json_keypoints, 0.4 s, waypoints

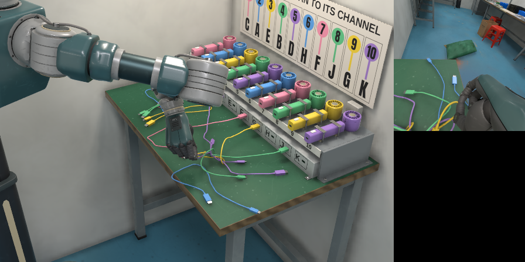R 363 -326 71, 28 -25 -93, -78 -62 -7, 0, tips 18 45 105, 19 54 106, 7 45 63, -10 43 56, -22 42 51. Base. Camera -484 -1045 892, 64 54 -55, 65 -76 0
{"arm": {"points": [329.3, -296.2, 182.7, 370.5, -319.8, 72.0, 354.8, -332.2, 70.6], "thumb": [18.2, 45.3, 104.6], "index": [19.3, 54.5, 106.3], "middle": [6.6, 44.6, 63.0], "ring": [-10.0, 43.1, 55.8], "little": [-21.8, 41.6, 51.1]}, "base": [0.0, 0.0, 0.000]}

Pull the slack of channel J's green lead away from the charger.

{"arm": {"points": [328.6, -295.5, 182.7, 370.2, -320.0, 72.3, 354.5, -332.2, 70.9], "thumb": [20.5, 61.4, 92.9], "index": [22.2, 38.9, 95.8], "middle": [6.6, 44.7, 63.1], "ring": [-10.4, 42.7, 55.8], "little": [-21.4, 41.3, 51.4]}, "base": [-0.2, -0.1, 0.000]}
